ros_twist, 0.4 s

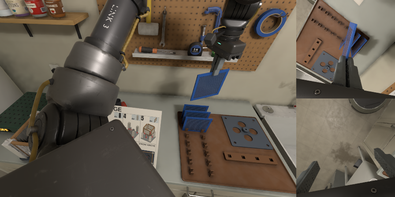R 344 -390 1239, 0 0 -100, 0 100 0, 110. L 556 278 1311, 0 0 -100, 32 95 0, 3. Base. Head 54 43. Camera 99 66 1586, 43 59 -68, 81 -59 0

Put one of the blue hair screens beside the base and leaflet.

right_twist: {linear: {x: 0.001, y: 0.002, z: 0.001}, angular: {x: 0.00, y: 0.00, z: 0.00}}
right_gripper: {position: 0.110}
left_twist: {linear: {x: -0.002, y: 0.001, z: 0.000}, angular: {x: 0.00, y: 0.00, z: 0.00}}
left_gripper: {position: 0.000}
cmd_vel: {linear: {x: 0.000, y: 0.000}, angular: {z: 0.268}}
head: {pan: 0.00, tilt: 0.00}
